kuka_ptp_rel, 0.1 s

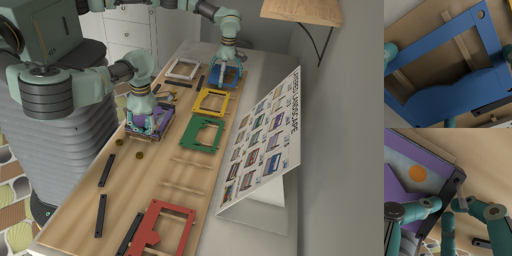R joints 95 29 -104 112 -118 92 -35, 445 -105 877, 0 0 -100, -1 -100 0, 12, tips 0 -18 145, 11 6 145, -10 6 145. L joints 91 37 -105 56 -109 93 -100, 624 355 857, 0 0 -100, 0 -100 0, 139, tips 0 80 147, 68 -36 147, -68 -36 147. Torso joints 329. Base. Camera 770 -735 1499, -19 73 -66, 96 28 3

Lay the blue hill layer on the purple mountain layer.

R: GRIP(35.1)
R: SET_thumb({thumb_x 0.0, thumb_y -1.7, thumb_z 0.6})
L: PTP_REL {A1 1.52, A2 0.16, A3 0.22, A4 5.42, A5 -0.69, A6 0.98, A7 4.77}
L: GRIP(124.7)
